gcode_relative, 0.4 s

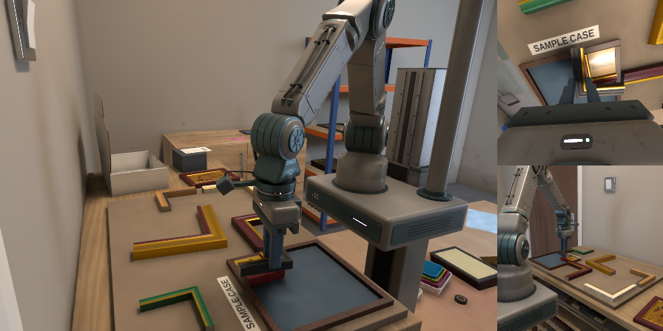R 504 262 79, 0 -1 -100, -15 -99 1, 21. Base. Camera 758 713 404, -40 -87 -28, -91 41 2

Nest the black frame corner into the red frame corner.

G91 G1 X-18.4 Y6.8 Z-8.5 A0.0 B-0.1 C6.5 S0.4
